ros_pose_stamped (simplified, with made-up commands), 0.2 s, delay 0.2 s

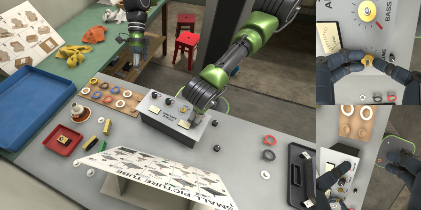R 432 -190 226, 0 0 -100, -91 -42 0, 60, tips 0 -39 138, 12 38 139, -12 37 139. L 480 118 120, 0 -1 -100, -100 9 0, 12, tips 0 15 128, 12 -14 131, -12 -13 130. Base. Camera 853 185 703, -48 -34 -81, -54 84 -4
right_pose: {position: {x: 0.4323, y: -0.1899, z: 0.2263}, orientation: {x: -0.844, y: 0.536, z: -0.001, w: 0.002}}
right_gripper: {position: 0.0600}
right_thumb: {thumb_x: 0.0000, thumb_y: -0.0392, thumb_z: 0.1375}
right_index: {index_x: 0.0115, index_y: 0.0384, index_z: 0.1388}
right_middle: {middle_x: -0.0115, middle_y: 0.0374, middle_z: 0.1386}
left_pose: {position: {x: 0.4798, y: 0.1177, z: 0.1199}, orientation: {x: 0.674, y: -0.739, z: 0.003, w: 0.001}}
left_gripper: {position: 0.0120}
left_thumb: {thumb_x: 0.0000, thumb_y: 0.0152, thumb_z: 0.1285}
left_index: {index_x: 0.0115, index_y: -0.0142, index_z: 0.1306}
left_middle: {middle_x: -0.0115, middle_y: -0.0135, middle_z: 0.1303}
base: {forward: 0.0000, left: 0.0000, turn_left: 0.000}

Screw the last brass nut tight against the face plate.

right_pose: {position: {x: 0.4322, y: -0.1898, z: 0.2264}, orientation: {x: -0.844, y: 0.536, z: -0.001, w: 0.002}}
right_thumb: {thumb_x: 0.0000, thumb_y: -0.0391, thumb_z: 0.1376}
right_index: {index_x: 0.0115, index_y: 0.0384, index_z: 0.1389}
right_middle: {middle_x: -0.0115, middle_y: 0.0377, middle_z: 0.1387}
left_pose: {position: {x: 0.4808, y: 0.1182, z: 0.1199}, orientation: {x: 0.219, y: -0.976, z: 0.001, w: 0.001}}
left_gripper: {position: 0.0000}
left_thumb: {thumb_x: 0.0000, thumb_y: 0.0096, thumb_z: 0.1257}
left_index: {index_x: 0.0115, index_y: -0.0088, index_z: 0.1280}
left_middle: {middle_x: -0.0115, middle_y: -0.0100, middle_z: 0.1287}
